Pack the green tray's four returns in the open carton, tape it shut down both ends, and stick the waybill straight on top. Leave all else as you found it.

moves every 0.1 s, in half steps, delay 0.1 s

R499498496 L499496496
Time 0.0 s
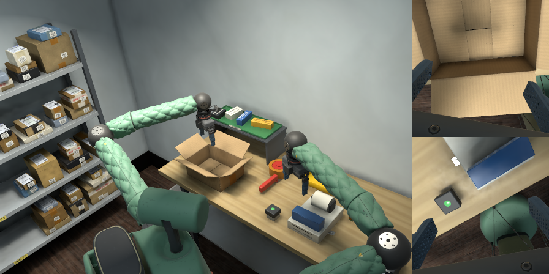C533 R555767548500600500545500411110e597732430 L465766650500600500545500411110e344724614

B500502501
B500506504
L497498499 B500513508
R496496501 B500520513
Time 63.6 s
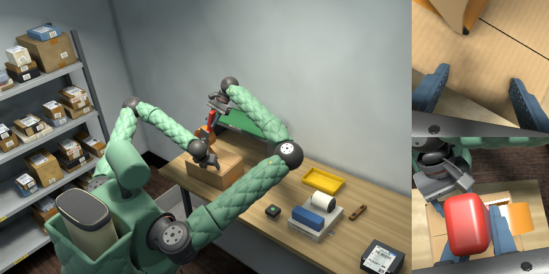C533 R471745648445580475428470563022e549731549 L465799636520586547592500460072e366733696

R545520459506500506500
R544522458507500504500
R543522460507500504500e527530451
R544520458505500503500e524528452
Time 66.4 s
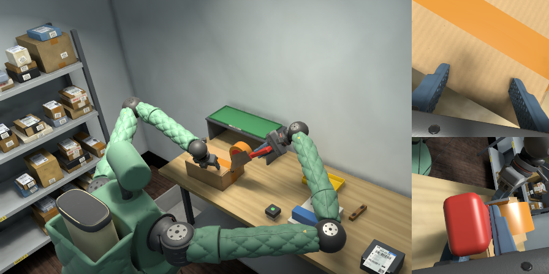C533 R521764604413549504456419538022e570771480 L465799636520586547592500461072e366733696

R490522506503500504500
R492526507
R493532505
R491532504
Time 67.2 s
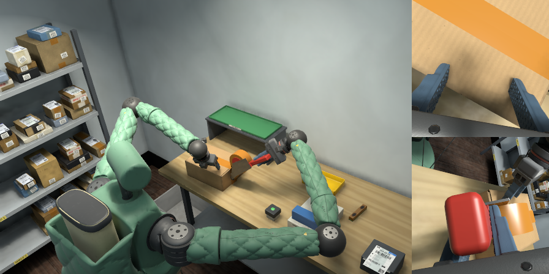C533 R520776605414551503454420540022e570775481 L465799636520586547592500461072e365733696

R478484515496500495500
R477478517496500495500
R479472518494502494500e500478537
R477470517495502493500
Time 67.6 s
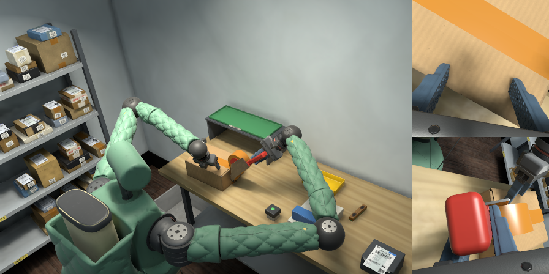C533 R517774608418557499449427545022e570772486 L465799636520586547592500461072e366733696

R477470517495500493500
R477472517495500493500
R476468519494500494500
R476468519494500494500
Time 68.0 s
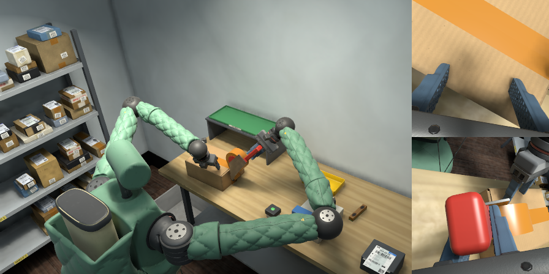C533 R513770611423564494442435550022e570765493 L465799636520586547592500461072e366732697

R476468519495500493500
R477470517495502493500
R483478511
R494486503
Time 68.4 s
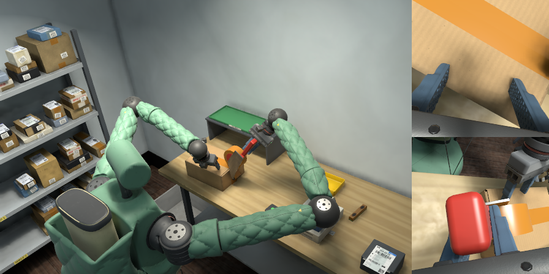C533 R509764615429570489437445555023e569758500 L465799636520586547592500461072e366732697

R511486488507500508500
R529482472509500512500
R541482463509502512500
R540484465507502508500
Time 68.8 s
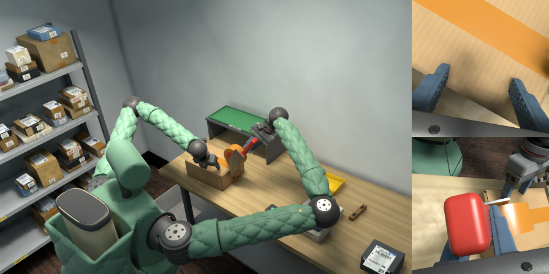C533 R512762612427568491439442553022e569759497 L465799636520586547592500461072e366732697

R524486477504500505500
Re499498502
hold
hold
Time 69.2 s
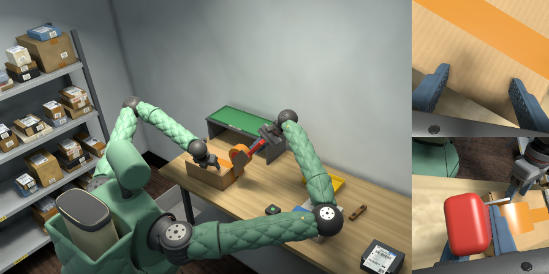C533 R517761607425566493441438552022e569760491 L465799636520586547592500461072e366733697

R482456490508506489500 L498478499
R470422484515510476500 L497454501497502501460
R466414479519512469500 L491442509497502501460
R470440484518512471500 L483450518494504503460e459492505
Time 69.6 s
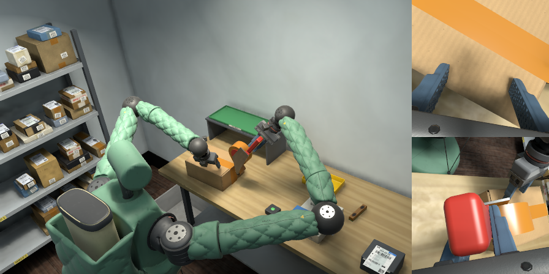C533 R515754606431573499437442552022e569755488 L466795636520587546592500460073e365731696

R482470490518512471500 L480466532490508506474e445504509
R492490493519514469500 L477474547486510508500
R497504494519514469500 L474482552484510509500
R495510493519512469500 L470482550484510509500
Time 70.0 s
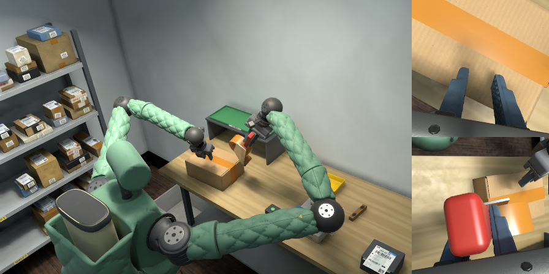C533 R511746603451586515430451552022e567747483 L462787642518590539590501456029e353730697

R497516494517512468500 L468484551485510510500
R498520495517512468500 L468484551484512512500
R503526499519512469500e496496477 L469484552483512511500
R508530502519512469500 L469484552483512511500
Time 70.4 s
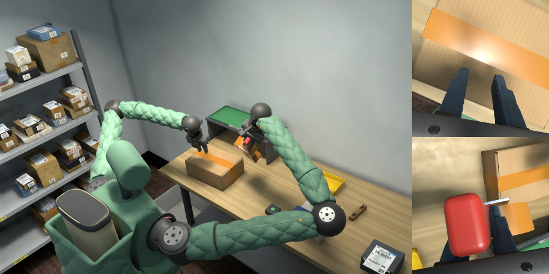C533 R511750602475592529425462554022e566745476 L456784653514595527586502448029e339735699

R513534505519512469500 L468484553484510509500e456520501
R517542507518512467500 L468482553484510509500e459518500
R521546512517512468500 L469482552485510510500e468516501
R525552516517514468500 L469482552484512512500e474518502
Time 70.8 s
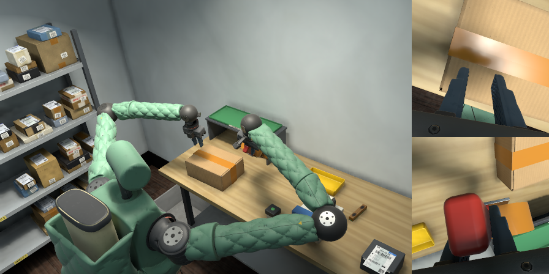C533 R515759604500591542422473557022e566745471 L450781664508599514581501441029e328739699

R531560522517512468500 L470482550484512512500e478516502
R537568527518512467500 L471484548485510510500e481514501
R542572532518512467500 L481488531490506506500
R547580535518512467500
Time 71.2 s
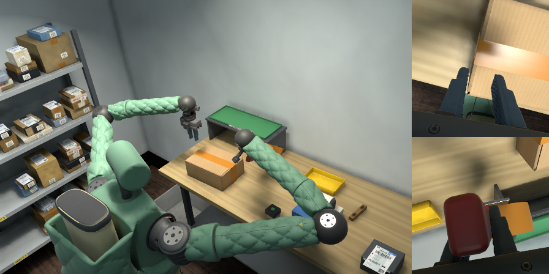C533 R522772608525582551423485562022e566749471 L444778675501600502576500435029e321742699

R550580534517512468500e509544530
R548582533517512468500e508546536
R544584531516512470500e508546536
R537590527513510475500
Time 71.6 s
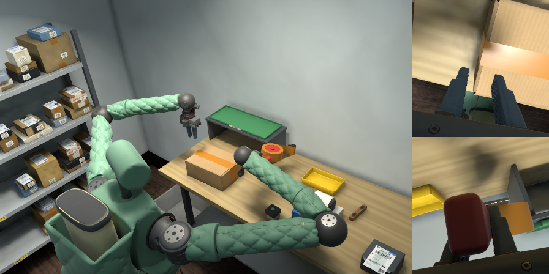C533 R532789616548566557427494568022e568757476 L443777676500600500575500434029e321742699

R526594519510506482500
R513598509506504489500e503556527
R505592503e502548522
R500574500504500497500e500540516
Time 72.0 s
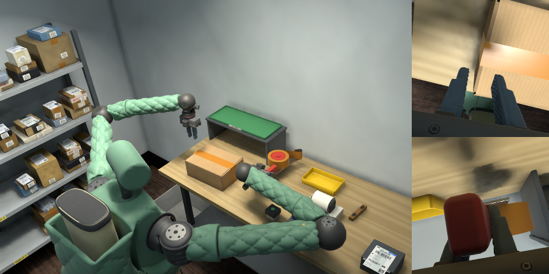C533 R538809621559556558430499572022e570768481 L443778676500600500575500434029e321742699

R499548497
R497530496500500496524
R498514499
hold
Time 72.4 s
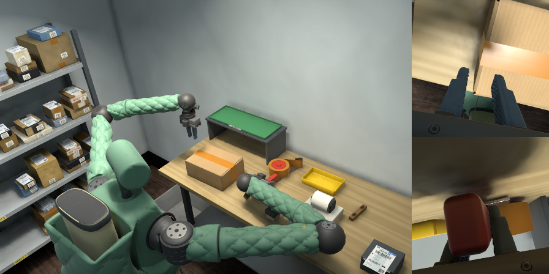C533 R538822620560555558431500572022e570773482 L443778676500600500575500434029e320742699

L498498499
hold
hold
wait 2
R501456498497496494500
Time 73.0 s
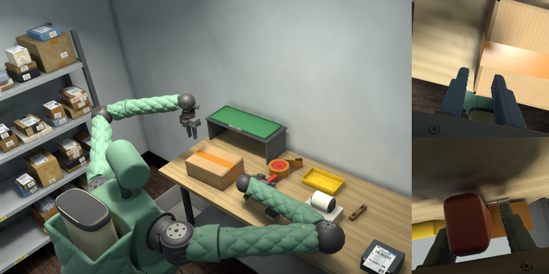C533 R538822621561554558431500572046e570774482 L443778676500600500575500434029e320742699

R501412498491492488500e499452502
R499386497490490485500e497440501
R498390495487490486500e496442498
R504402484487490486500e495452484
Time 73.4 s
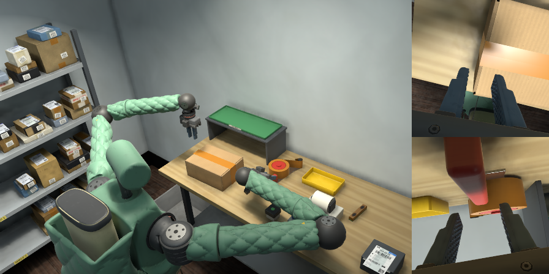C533 R539808621561553558428508568046e570766481 L443778676500600500575500434029e320742699

R511418472487488486500e492464468
R521434454488488484500e491474441
R526450439486488483500e489484424
R533470422486488483500e484500405
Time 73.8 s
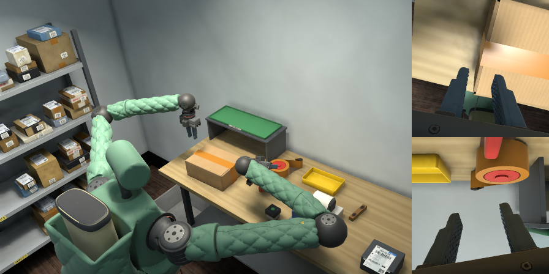C533 R541791615562552559424522561046e568757473 L443778676500600500575500434029e321742699

R537480411486488483500e478512390
R540490406486488483500e472524384
R543494400486488483500e464528375
R543498400486488483500e456534376
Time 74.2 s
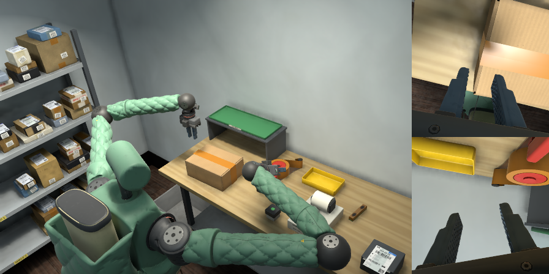C533 R549786598563550559423538551046e563758450 L443778676500600500575500434029e321742699

R540496401486488483500e449536381
R541494400485488482500
R541494404485488485500
R541494404485488485500
